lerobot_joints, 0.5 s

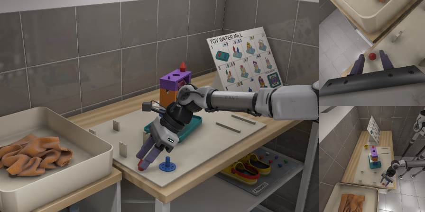R joints -103 88 104 105 130 59 -68, 629 479 39, 38 47 -80, 78 -62 0, 44. Torso joints 638. Base. Camera 28 1183 590, 57 -73 -38, -78 -62 2
{"j1.pos": -102.9, "j2.pos": 88.4, "j3.pos": 103.6, "j4.pos": 105.1, "j5.pos": 129.7, "j6.pos": 58.7, "j7.pos": -67.9, "grip.pos": 40, "t1.pos": 638.2, "forward.pos": 0.0, "left.pos": 0.0, "turn_left.pos": 0.0}

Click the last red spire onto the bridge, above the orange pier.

{"j1.pos": -102.1, "j2.pos": 88.0, "j3.pos": 105.0, "j4.pos": 103.7, "j5.pos": 130.6, "j6.pos": 57.4, "j7.pos": -68.5, "grip.pos": 40, "t1.pos": 638.1, "forward.pos": 0.0, "left.pos": 0.1, "turn_left.pos": 0.0}
